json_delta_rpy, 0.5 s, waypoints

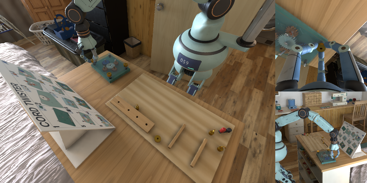R 449 -431 857, 0 0 -100, 0 -100 0, 20, tips 0 -18 146, 16 8 146, -15 9 146. Base. Camera 741 173 1306, -47 -42 -78, -64 76 -2

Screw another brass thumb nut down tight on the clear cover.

{"arm": {"position": {"x": 0.7, "y": 0.1, "z": -0.8}, "rotation": {"roll": 0.5, "pitch": 0.0, "yaw": -66.5}, "grip": 0.03, "thumb": {"thumb_x": 0.0, "thumb_y": 9.7, "thumb_z": -4.9}, "index": {"index_x": -11.0, "index_y": -4.9, "index_z": -5.0}, "middle": {"middle_x": 8.4, "middle_y": -6.8, "middle_z": -4.4}}, "base": {"forward": 0.0, "left": 0.2, "turn_left": 0.0}}
